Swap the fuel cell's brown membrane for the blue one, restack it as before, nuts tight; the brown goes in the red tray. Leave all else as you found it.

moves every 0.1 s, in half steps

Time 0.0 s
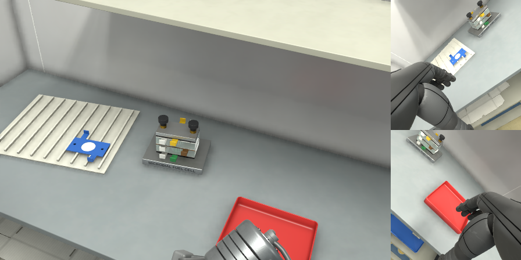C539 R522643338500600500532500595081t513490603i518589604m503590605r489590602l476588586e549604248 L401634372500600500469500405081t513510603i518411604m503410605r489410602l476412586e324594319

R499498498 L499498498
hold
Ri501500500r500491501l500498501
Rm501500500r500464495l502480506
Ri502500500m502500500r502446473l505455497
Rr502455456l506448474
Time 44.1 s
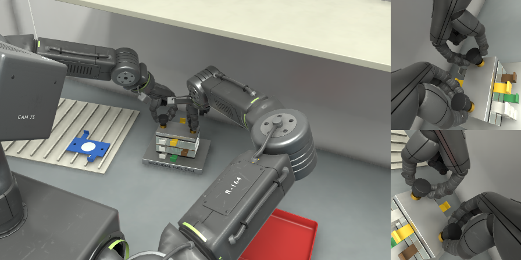C539 R505663462500600498480502598021t512522604i520555605m506556605r492534551l483533547e541607372 L485663467499600500423499437020t509478604i520444605m505445605r492466551l482467547e397601430

R502496499504376502500 L502498496502376499500
R500498500504376502500r500500498l500500498 L503498498503376501500t507485496r500500498l500500498e589486479
R499498498501374502500 L503498498503374501500
R499498498501394502500 L505498497503396501500e593504477
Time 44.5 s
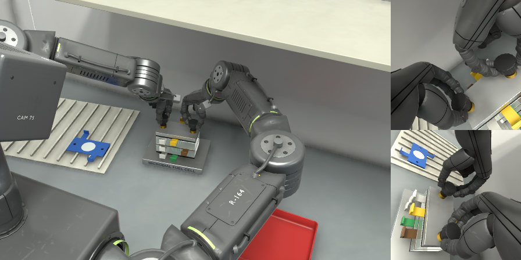C539 R506663462501600499421501561021t515522605i520556605m506556605r492534549l482533545e538620378 L485663467500600499484499401021t510478604i520444605m505445605r492466549l482466545e410596426

R496498498501434502500t498516495m499494498r499501498l500501499 L505498497503434501500r500499498l500499498
R498498497501470502500
R498498497500490500500
Lt508484496r500499499l500499499
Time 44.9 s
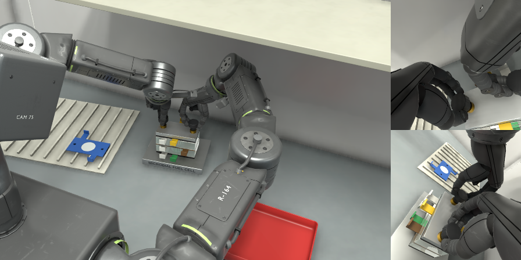C539 R506663462499600500407499536021t514522604i520556605m505556605r491534548l482534544e531623383 L485663467500600500512500401021t510478604i520444605m505445605r492466548l482466543e418595424

Rr500501499l500501499
Rt498512497i499494499m500496499 Lt507488497i499505499m500505498
Rt499504499i500498499m500499499r500501500l501500500 Lt502496499i500502499m500502499
R498498497499506498500t500499500i500501500m500501500r500499501l500499501 L503498498500508500500t500501500i500499500m500499500r500501501l500501500
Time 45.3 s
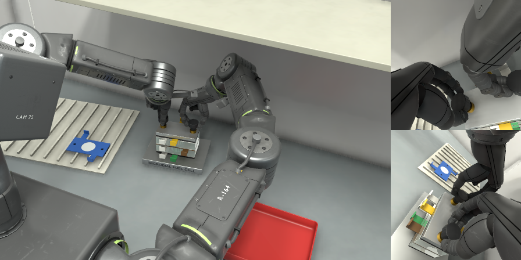C539 R506663462499600500407499536023t514521605i520556605m505556605r492535547l482534543e530623383 L485663467500600501512501401022t509479604i520444605m505444605r492465547l482465542e418595424

R499498498499540498500t500499500i500501500m500501500e538490474 L503498498500540500500t500501500i500499500m500499500
R499498498498578497500t500499500i500502500m500502500 L502498496498578501500t501502500i500498500m500498500e430518527
R500498496499606498500t500498500i500502500m500502500e570454441 L500498496498606501500i500498500m500498500
R497498495502618499500t500499500i500502500m500502500 L496498498500618500500t501501500
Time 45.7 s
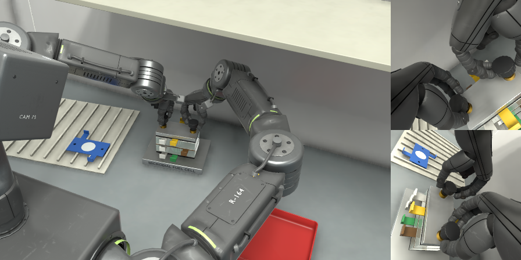C539 R506663463501600499431502572027t514519605i520559606m505558605r492534548l481534544e539619377 L486663467499600500469499405026t510481604i520442605m505442605r492466548l481466543e409597427

R494498494503622501500 L495496499501622497500
R494498494503622501500m500501500r500500501l501500501 L495496499501624497500
R495498496502622503500t499500500l501499502e465414504 L496498500501624497500m500499500l500500501
R497498499502624503500r500500504l501499504 L497498502501624497500
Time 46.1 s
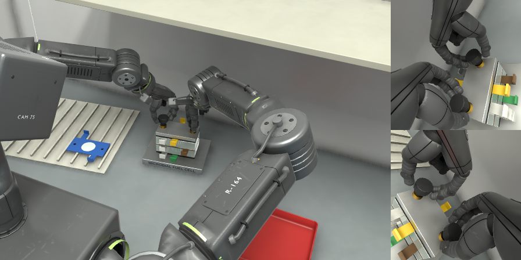C539 R505663462500600499495501600028t514518605i520560606m505559605r492534549l482533545e540605372 L485663466498600500414499449027t510481604i520442605m505441605r492466548l481466543e396605432

R500496500503624501500 L498498504501624497500
R502496499502626499500l500500503 L498498501500624496500t501500500r500500503l500500502
R502496499501626497500r500500502l500500502 L497498499498624497500t502500500i500499500l501500503e564566502
R502498499501620497500 L498500497498618497500r500501503l501501502
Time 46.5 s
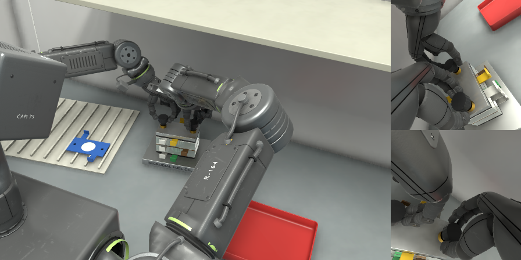C539 R506663462499600499562501579028t513518605i520560606m505559605r492534553l482533549e529598378 L485663467499600500401499517028t511481604i520441605m505441605r492466550l482466545e398618434

R499496498501586497500r500500502l500500501 L500498496500586496500r500500504l501502503
Rr500500502l500500501 L500498493500548496500l500501503
Rt499501500 Ll500500503
L500498496t501500500r500500502
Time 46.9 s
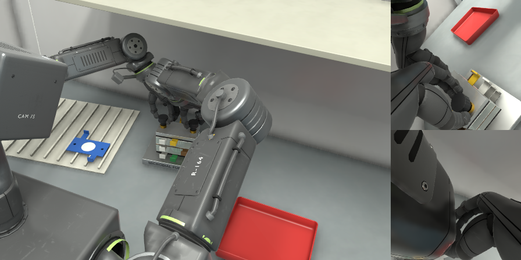C539 R506663462500600500581500558028t513519605i520560606m505559605r492534555l482533550e521598382 L485663467501600500411501545028t512481604i520441605m505441605r492466554l482467549e407622433

R498500497500502500500 Ll500500502
hold
hold
hold
Rt500505500i500494500m500495500 Lt500495500i500504500m500505500
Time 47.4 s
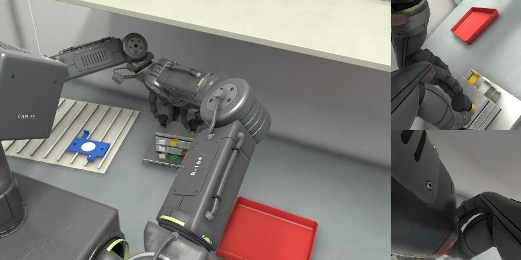C539 R506663462500600500582500558028t512519605i520560606m505559605r492534555l482533550e520598383 L485663467501600500411501545028t513481604i520441605m505441605r492466555l482467550e408622433

R501498497500492500500 L498498497501492502500
R501498497500460500500t500505500i499493500 L499498498501460502500m500505500e464486505
R501498497500422500500t500503499i499497499m500499499 L499498498501422502500t500499500i499500500m500501499
R500498496501394502500t501510498i499496499m500497499r500500499l501500499 L501498497500394500500t501494498i499502499m500504498l501500499
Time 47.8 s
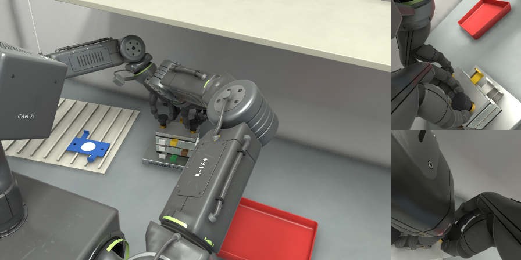C539 R506663462500600500569500572023t513520605i520555606m505556605r492534555l482533550e525598380 L485663467499600501404499527023t512479605i520443605m505443606r492466555l482467550e403620434

R500498496501380502500t501516496i499493498m500495498r500500497l501500498e582520455 L500498496501382497500t502488497i499505499m500506497r500500498l501500498e440430496
R500498496501376502500t501517495i499492497m500494498 L501498495501378497500t503485496i499507498m500508497
R501498497501376502500i499490497m500492497l501500498 L501498495501378497500r500500497l501500498
R502498499503376501500t500516495r500500498l501500498 L501498495501378497500i499507498l500500498
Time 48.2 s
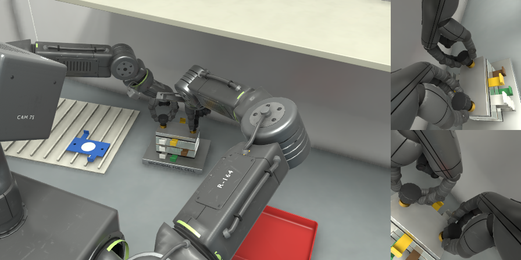C539 R505663462500600498507502600021t513523605i520555605m505557605r492534552l483533548e538602373 L485663467499600500409499459021t511478604i520444605m505445605r492466553l483467548e395606432

R502498499504376502500r500500498 L503498494501376497500i499506499r500500498
R502496499504376502500i498492498r500500498l500500498 L502496496502376499500r500500498l500500498e579438468
R502498499504376502500 L503496498502376499500e589470474
R502498499502376503500r500500498l500500498 L503498498503376501500t506486496r500500498l500499498e592504484
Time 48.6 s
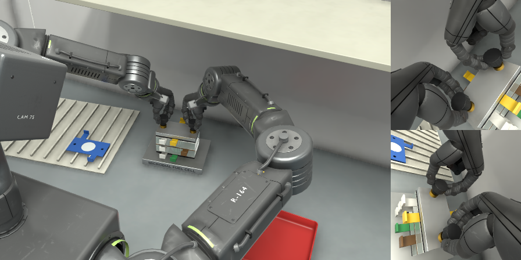C539 R505663462501600499440502580021t514522605i520555606m505555605r492534550l483533546e542616374 L485663467499600499458499409021t510478604i520444605m505445605r492467551l482467546e405595427

R500498500502382503500 L505498497503382501500
R499498498502414503500 L505498497503414501500t506485496r500500498l500499498
R498498497501452502500t497517495m500494498r500501499l500501499
hold
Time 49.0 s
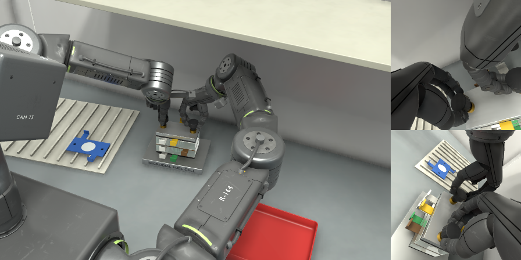C539 R506663462499600500407499538021t515522605i520555606m505555605r492534549l482533544e531622382 L485663467500600500510500400021t510478604i520445605m505445605r492467549l482466544e416597425

Lt507485496r499499499l500499499
hold
Rt496516495r499501499l500501499
Rt498508498i500495499m500497499r500500499 Lt504492498i500503499m500503499
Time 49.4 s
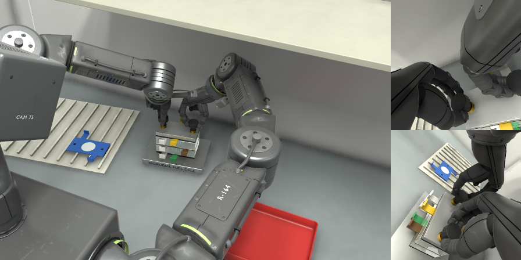C539 R506663462499600500407499536021t514522605i520555606m505555605r492535548l482534544e531623383 L485663467500600500512500401021t510478604i520445605m505445605r491466548l482465543e417597425

Rt501500500i500499500m500499500r500499500l500499500 Lt499500500i500501500m500501500r501501500l500501500
R499498498499522498500t501499500i500501500m500501500r500499501l500499501 L503498498500522500500t500501500i500499500m500499500
R499498498499560498500t500499500i499502500m500502500r500500501e552484463 L503498498500560500500t500502500i500498500m500498500
R501498497499594498500t499499500i499503500m500503500 L501498497500594500500i500497500
